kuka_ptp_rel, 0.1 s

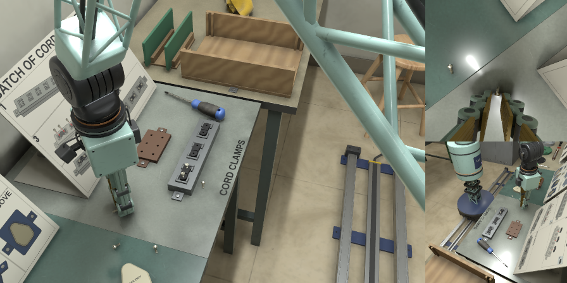R joints 30 51 100 0 30 -75, 727 -399 23, 0 0 -100, 71 -71 0, 18. Torso joints 145. Camera 394 28 726, 21 -67 -71, -96 -29 0

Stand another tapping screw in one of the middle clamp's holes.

GRIP(8.7)
